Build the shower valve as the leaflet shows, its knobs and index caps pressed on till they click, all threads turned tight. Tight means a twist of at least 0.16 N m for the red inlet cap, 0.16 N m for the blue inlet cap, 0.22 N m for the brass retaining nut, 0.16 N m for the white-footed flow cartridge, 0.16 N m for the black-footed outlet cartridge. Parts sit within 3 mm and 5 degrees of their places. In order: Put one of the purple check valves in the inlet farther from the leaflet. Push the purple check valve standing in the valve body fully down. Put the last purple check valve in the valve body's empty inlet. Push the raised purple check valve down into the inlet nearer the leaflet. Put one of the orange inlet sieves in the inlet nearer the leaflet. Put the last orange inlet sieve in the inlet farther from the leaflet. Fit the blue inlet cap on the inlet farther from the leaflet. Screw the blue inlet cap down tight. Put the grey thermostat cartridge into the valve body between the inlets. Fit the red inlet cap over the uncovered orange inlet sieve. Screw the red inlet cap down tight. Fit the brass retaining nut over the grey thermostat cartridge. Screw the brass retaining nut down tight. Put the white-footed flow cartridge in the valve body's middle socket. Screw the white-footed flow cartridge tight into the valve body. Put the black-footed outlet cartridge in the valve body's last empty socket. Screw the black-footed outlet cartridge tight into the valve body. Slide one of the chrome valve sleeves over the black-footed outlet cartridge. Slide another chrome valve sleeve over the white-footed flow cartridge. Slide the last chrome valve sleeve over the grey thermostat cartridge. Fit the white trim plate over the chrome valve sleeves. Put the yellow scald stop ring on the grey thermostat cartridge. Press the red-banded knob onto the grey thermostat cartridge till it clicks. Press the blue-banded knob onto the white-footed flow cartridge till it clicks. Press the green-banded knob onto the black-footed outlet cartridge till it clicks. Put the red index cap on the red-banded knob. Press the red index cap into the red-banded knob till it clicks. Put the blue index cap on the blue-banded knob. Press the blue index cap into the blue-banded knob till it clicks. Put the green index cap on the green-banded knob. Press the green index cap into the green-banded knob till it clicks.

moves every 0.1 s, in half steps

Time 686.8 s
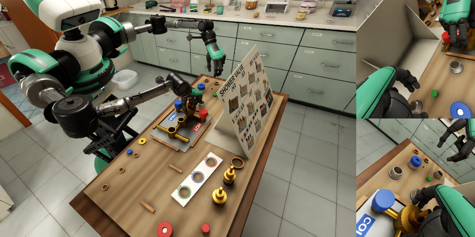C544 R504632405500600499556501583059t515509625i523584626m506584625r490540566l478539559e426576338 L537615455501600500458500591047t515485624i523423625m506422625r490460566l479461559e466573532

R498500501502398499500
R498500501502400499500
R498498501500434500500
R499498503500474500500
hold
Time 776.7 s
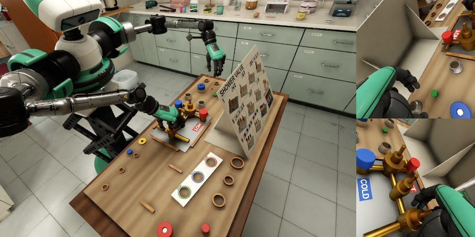C544 R482633375500600499597500523050t515514624i524579625m506579625r490541564l479539559e398552320 L537615455501600500458500591047t515485624i523423625m506422625r490460566l479461559e466573532

R504498498500436500500r500500502e492512493
R504496500500436500500e493542486
R499500498502436499500e496566484
R497502499500434500500e503576489
R499500498500422500500
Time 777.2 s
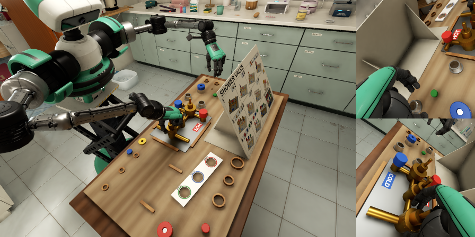C544 R483632375500600499569500573050t515514624i524579625m507579625r490541566l478539560e397563317 L537615455501600500458500591047t515485624i523423625m506422625r490460566l479461559e466573532

R501500497500408500500
R501500502500402500500
R501500502500400500500
R500500500500398500500e575514549
R500500500499398498500
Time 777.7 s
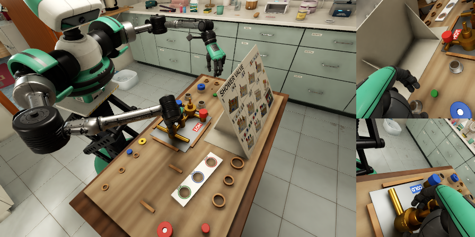C544 R483633375500600500488500599050t515514624i524579625m507579625r490541566l478539560e412572325 L537615455501600500458500591047t515485624i523423625m506422625r490460566l479461559e466573532

R500500500497398499500
R500500500496404500500e569490568
R500498500496440502500
R500496500497478499500
R499500498497496499500
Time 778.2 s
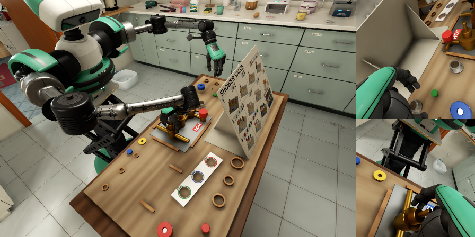C544 R483633375500600500431500572050t515514624i524579625m507579625r490541566l478539560e425572337 L538615456500600500458500591047t515485624i523423625m506422625r490460566l479461559e466573532

hold
hold
hold
hold
Rt500505500i500495500m500495500
